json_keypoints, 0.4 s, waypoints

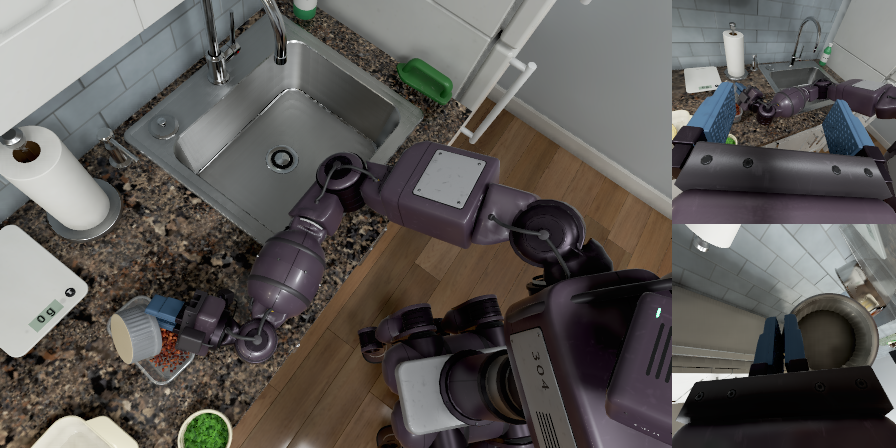R 750 -226 1051, 90 -42 11, 33 50 -80, 6. L 508 87 1338, 28 -96 -7, -96 -28 1, 94. Camera 574 -70 1802, -18 -34 -92, -98 15 14
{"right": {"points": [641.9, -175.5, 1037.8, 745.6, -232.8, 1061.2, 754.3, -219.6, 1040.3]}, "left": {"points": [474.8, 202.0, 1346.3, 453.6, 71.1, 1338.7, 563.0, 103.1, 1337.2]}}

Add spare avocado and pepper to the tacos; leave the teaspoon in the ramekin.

{"right": {"points": [607.5, -281.7, 1069.1, 724.5, -309.6, 1075.3, 725.0, -304.6, 1055.9]}, "left": {"points": [474.3, 201.8, 1346.6, 453.1, 70.8, 1338.9, 562.5, 102.8, 1337.5]}}
